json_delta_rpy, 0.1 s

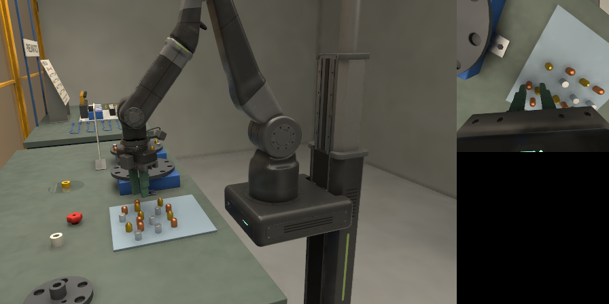R 428 -81 53, 0 0 -100, -57 82 0, 26. Base. Camera 503 847 417, -33 -90 -27, -94 34 -2

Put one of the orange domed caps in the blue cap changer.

{"arm": {"position": {"x": 1.7, "y": -0.8, "z": -0.3}, "rotation": {"roll": -0.1, "pitch": -0.4, "yaw": 4.1}}}
